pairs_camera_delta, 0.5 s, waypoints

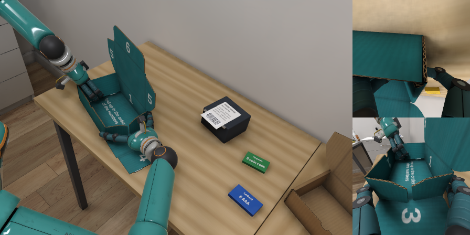R -158 23 983, -54 -38 75, 84 -35 43, 126, tips 0 -85 140, 12 80 143, -12 80 144. L -291 -92 1102, 36 51 78, -53 -58 62, 40, tips 0 29 129, 12 -28 131, -12 -28 131. Base. Camera 768, 8 -70 -71

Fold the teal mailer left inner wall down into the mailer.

R: position x=+0 y=+0 z=+0 rotation rx=+0.1 ry=+0.0 rz=-0.1 thumb thumb_x=+0 thumb_y=+6 thumb_z=+3 index index_x=+0 index_y=-4 index_z=+2 middle middle_x=+0 middle_y=-5 middle_z=+2 | L: position x=-1 y=-4 z=-1 rotation rx=+0.7 ry=-0.9 rz=+0.3 grip=-1 thumb thumb_x=+0 thumb_y=-1 thumb_z=+0 index index_x=+0 index_y=+3 index_z=-2 middle middle_x=+0 middle_y=+0 middle_z=+0 | base forward=+0 left=+0 turn_left=+0.0
